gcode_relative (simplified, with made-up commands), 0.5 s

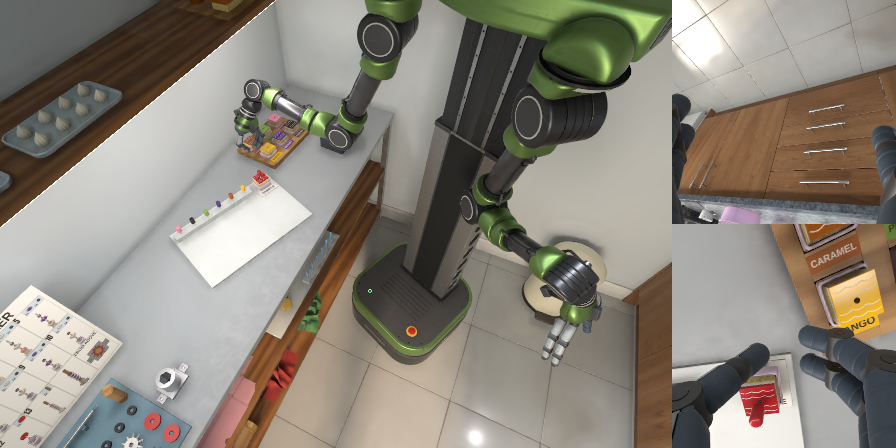R 311 -672 121, -1 -7 -100, -100 1 1, 21, tips 0 -19 146, 12 19 146, -12 19 146. L 174 520 214, 21 37 -90, -97 16 -16, 126, tips 0 75 145, 12 -74 147, -12 -74 147. Base. Camera 773 397 1119, -37 -46 -81, -75 66 -3

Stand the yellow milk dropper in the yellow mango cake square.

T1 G91 G1 X85.5 Y64.3 Z-8.5 A2.9 B-0.1 C-7.2 S21.5
T2 G91 G1 X0.3 Y0.3 Z-0.2
